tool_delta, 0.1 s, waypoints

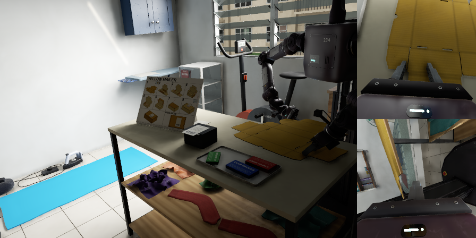R 658 591 1441, 47 44 -77, -24 90 37, 0. L 494 519 1000, -35 78 52, 83 1 55, 54. Base. Camera 1337, -3 32 95, 100 9 0

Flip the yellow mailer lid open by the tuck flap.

R499429489499497500501 L492506515500498499501 B500500500
